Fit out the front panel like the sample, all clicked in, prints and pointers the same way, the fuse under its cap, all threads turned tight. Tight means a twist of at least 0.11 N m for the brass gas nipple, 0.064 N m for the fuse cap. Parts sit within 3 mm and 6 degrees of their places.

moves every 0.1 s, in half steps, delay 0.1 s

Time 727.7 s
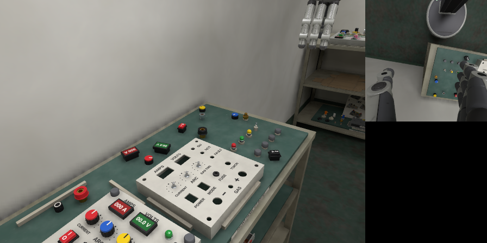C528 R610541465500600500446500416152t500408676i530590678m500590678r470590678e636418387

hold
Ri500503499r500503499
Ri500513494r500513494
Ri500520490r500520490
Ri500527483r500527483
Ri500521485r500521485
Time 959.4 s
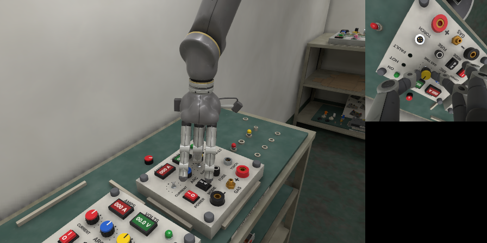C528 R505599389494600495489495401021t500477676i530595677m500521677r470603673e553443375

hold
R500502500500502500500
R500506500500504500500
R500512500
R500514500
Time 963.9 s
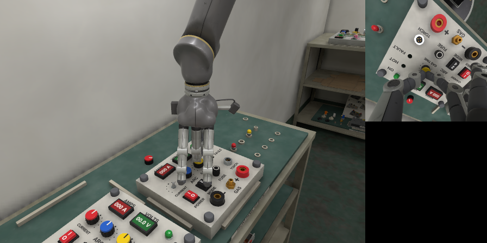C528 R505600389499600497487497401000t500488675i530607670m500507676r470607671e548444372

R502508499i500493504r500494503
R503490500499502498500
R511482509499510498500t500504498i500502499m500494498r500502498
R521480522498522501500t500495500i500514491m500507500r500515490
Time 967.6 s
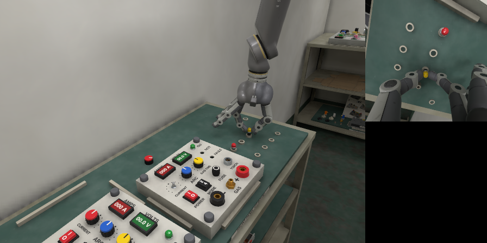C528 R553610441495600502407495535010t500481675i530614666m500514678r470614666e566453396

R450450459502544499500i500498501r500498501
R428464443499564498500
R418482436499572498500
R418494433500572500500i500496502r500496502
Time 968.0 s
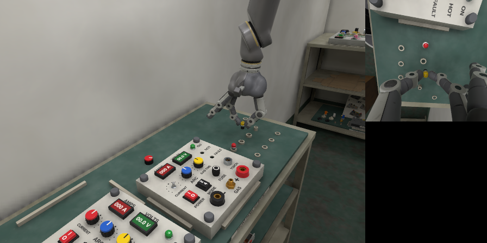C528 R541599431496600504427495568010t500481675i530608670m500514678r470608670e553445377

R418500433500572500500i500494503r500494503e413512409
R419502435500572500500i500494503r500494503e415520402
R416504434502572499500i500494503r500494503e425526401
R419506435500572500500i500494503r500494503e432532400
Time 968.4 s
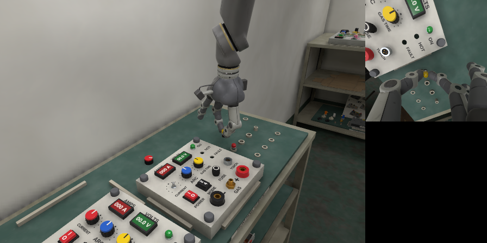C528 R525599418498600505468495594010t500481675i530603672m500514678r470603673e539447362

R430506444500562500500e446532414
R451510460500544500500i500495502r500496502e465528443
R475510479500524500500
R492506494500510500500
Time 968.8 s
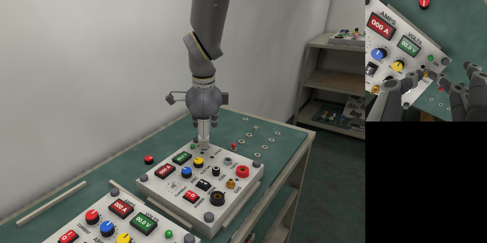C528 R510600406501600505513494599010t500481675i530597675m500514678r470597675e527454343

R500504500
R500502500
hold
hold
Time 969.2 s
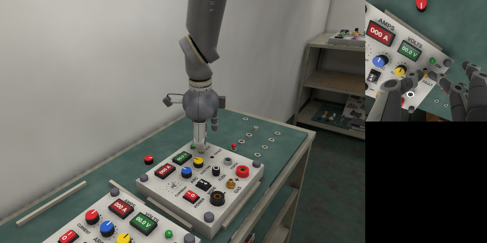C528 R509601405501600505518494598010t500481675i530595676m500514678r470596676e526455342

hold
R500502500
R500506500
R500510500
R500512500
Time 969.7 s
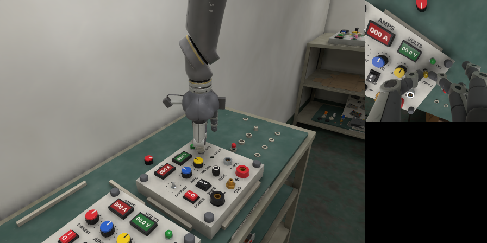C528 R509602405501600505518494598010t500481675i530595676m500514678r470596676e526455342

R500508500
hold
hold
R501502502t500505498m500492497r500499500
R501504502t500502499m500497499
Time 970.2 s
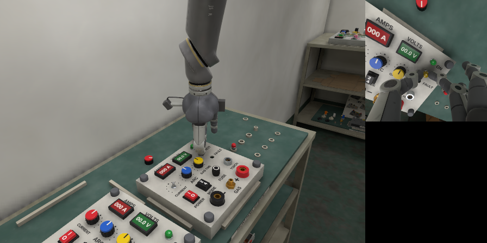C528 R509604405501600505518494598010t500481675i530595676m500514678r470596676e525457343

R500504500t500499500m500501500r500501500
Rt500498500m500502500r500501500
Rt500497500m500503500
Rt500497500
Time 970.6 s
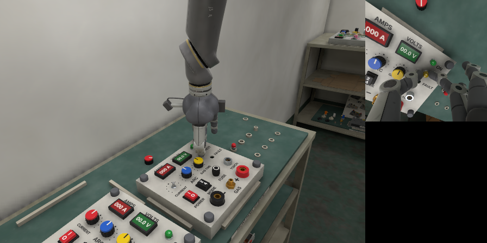C528 R509604405501600505518494598013t500480676i530595676m500517678r470596676e525457343

Rt500497500m500502500
Rt500497500
R500498500
R501486502498500501500
R501474502496500501500t500503500i500530481m500496500r500529481
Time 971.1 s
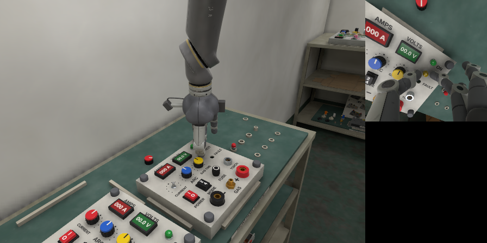C528 R509604405501600505518495598019t500476675i530595676m500519678r470596676e526456344

R501478502t500504500m500495500
R500490500m500495500
R500496500t500504500m500495500
Rt500504500m500495500
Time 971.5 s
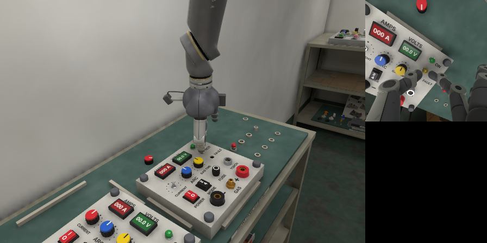C528 R509600405501600503518496598012t500479675i530623659m500515678r470623659e527454343

Rt500504500m500495500
R500502500t500504501m500495500
R500504500t500504501m500496500
R500506500t500504500
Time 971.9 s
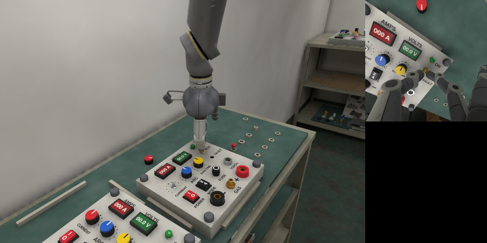C528 R509600405501600503518496598002t500483676i530624657m500509678r470625657e527454343

R500510500t500506500
R500516500t500501499m500498499
R500522500t500504498i500499501m500494497r500498502
R502524499t500505498i500496503m500491497r500495504
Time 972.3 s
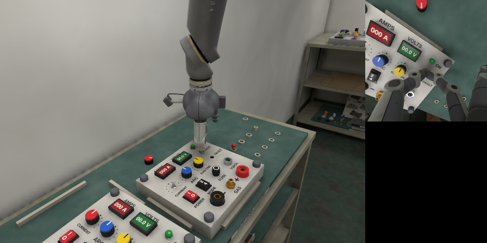C528 R509602405501600504518496598000t500487676i530624657m500507678r470625657e526456345

R500528497i500494505m500491497r500494505
R499532498i500494505r500494505
R500532500i500492506r500492506
hold
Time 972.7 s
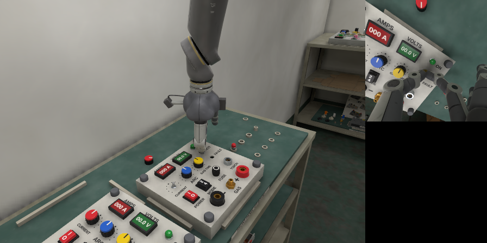C528 R509603405500600504518496598000t500488675i530619662m500508677r470619662e526456345

hold
R500506500i500496503r500496503
R503482500t500503499i500497502m500493498r500497502
R511470507t500501499i500499500m500498499r500500499
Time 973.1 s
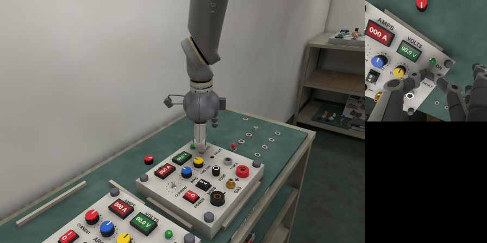C528 R509602405500600504518496598000t500488675i530612667m500508678r470612667e526456345

R525464511t500496500i500505496m500506500r500505496
R549480524t500488500i500510493m500514500r500510493
R566500538t500490500i500510492m500513500r500510493
R578518547502500499500t500492500i500508494m500510500r500508494e517498554
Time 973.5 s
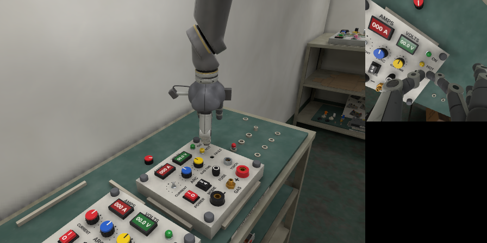C528 R515597408501600504518496598005t500484675i530616664m500512678r470616664e530450346

R580526545503500500500i500505496r500505496e517504561
R569532536i500503497e517510561
R554532530i500501499
R534526519i500502498r500501499
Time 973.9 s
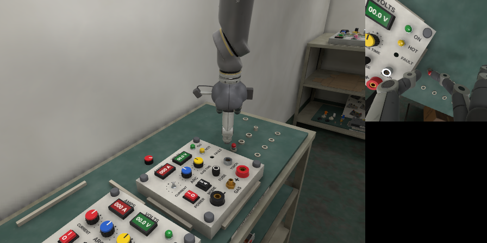C528 R531602417501600505517495598022t500476675i530624658m500522678r470624658e534451359

R514516507
R503506500
Rr500502498
hold
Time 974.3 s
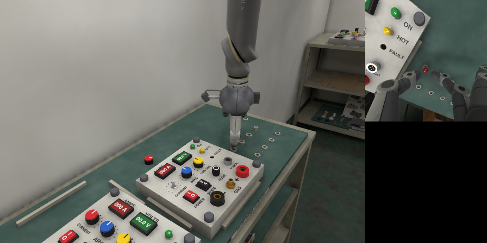C528 R536606420501600505517495598023t500476675i530623659m500522678r470623658e535453365

hold
R500514500
R500530500t500499500i500502498r500502498
R500532500t500502500i500501499m500496499r500501499
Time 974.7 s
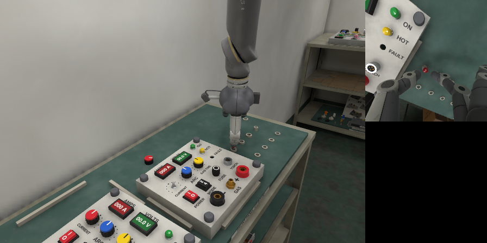C528 R536608420501600505518495598023t500476675i530623659m500522678r470623659e535455366

R500524500i500502498m500498500r500502498
R502512499t500504501m500496501
Rt500504501m500497501
Rt500504500m500496500
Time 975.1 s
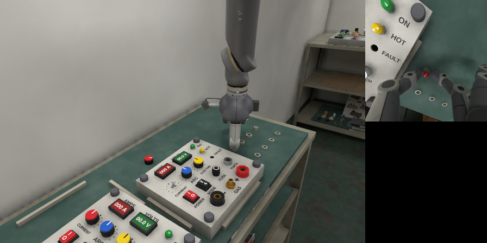C528 R536612420501600505517495598018t500478676i530622659m500520678r470622659e534457368

Rt500505500m500495500
Rt500505500m500495500
Rt500502499i500502498m500496498r500502498
R500498500t500504498i500499500m500492496r500499500
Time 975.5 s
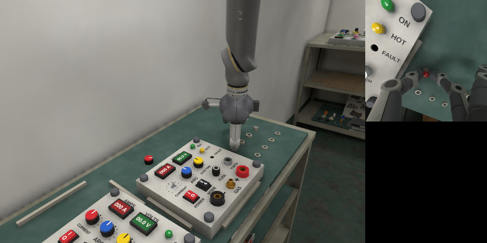C528 R536612420501600505518495598012t500481676i530622659m500516679r470622659e535457368

R500490500t500507496i500495504m500488494r500495504
R499476498i500493505r500493505
R491458492t500508497i500494504m500489496r500494504
R482444481i500496503r500496503
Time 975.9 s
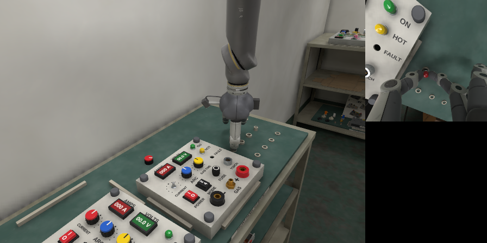C528 R536610420501600505518495598010t500482675i530614666m500515677r470613666e535455367

R466448463502500499500
R452464449
R440484438i500500499r500500499
R439498436
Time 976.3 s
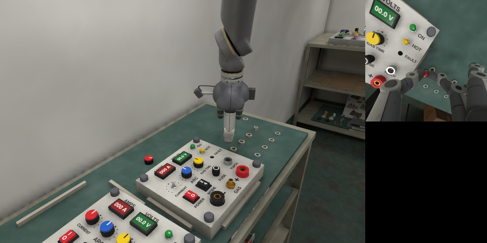C528 R527599411501600506518494598010t500482675i530609670m500515678r470609670e533448350

R448508444
R461512457
R477510475
R489506491
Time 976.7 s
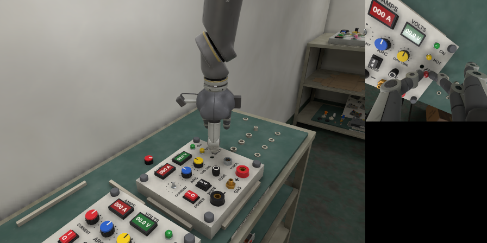C528 R517600400501600506518494598010t500482675i530602674m500515678r470602674e530449343

R497504497
R500502500
hold
hold
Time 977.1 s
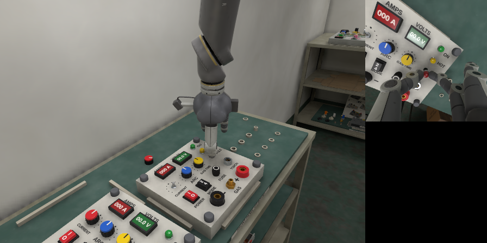C528 R516601399501600506518494598010t500482675i530602674m500515678r470602674e529450342

R500502500
R500506500
R500512500
R500514500e493512504
Re494508502
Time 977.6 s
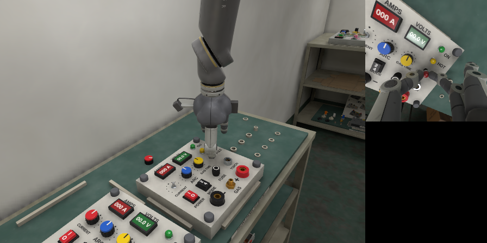C528 R516603399501600505517494598010t500482675i530602674m500515678r470602674e528452343

R500502500
hold
hold
R500500500t500505498i500505497m500491497r500505497
R500502500t500502499i500502499m500497499r500502499
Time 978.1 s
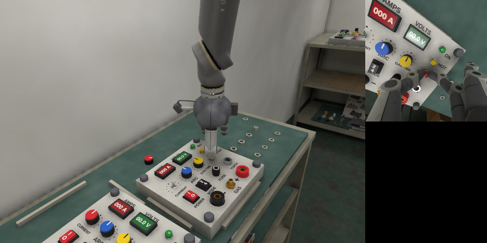C528 R516604399501600506518494598010t500482675i530602674m500515678r470602674e528452343

Rt500499500i500500501m500501500r500500501
Rt500498500m500502500
Rt500497500m500503500
R500500500t500497500r500499501
